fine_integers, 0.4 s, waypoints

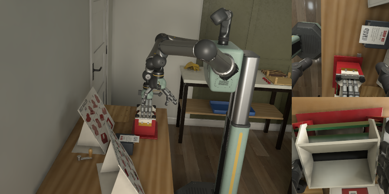R 497 40 149, 0 -1 -100, -1 100 -1, 122, tips 0 -72 145, 23 69 146, 0 69 146, -23 68 147. L 440 298 306, -1 -1 -100, 100 1 -1, 106, tips 0 69 145, 23 -102 129, 0 -54 146, -23 -104 128. Base. Camera 478 1834 909, 1 -94 -35, -100 -4 6
49685,3992,14860,-159,31392,-139,12245,0,-7158,14524,2303,6870,14618,0,6857,14629,-2303,6796,14682,44007,29786,30599,-22141,-22273,136,10605,0,6930,14501,2303,-10250,12932,0,-5445,14639,-2303,-10361,12797,0,0,0

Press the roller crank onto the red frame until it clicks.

49687,3973,17831,-159,31390,-136,12135,0,-7097,14475,2303,6915,14627,0,6903,14638,-2303,6774,14691,43993,29785,30604,-22140,-22274,132,10538,0,6898,14511,2303,-10366,12818,0,-5461,14640,-2303,-10367,12789,2,-16,-2
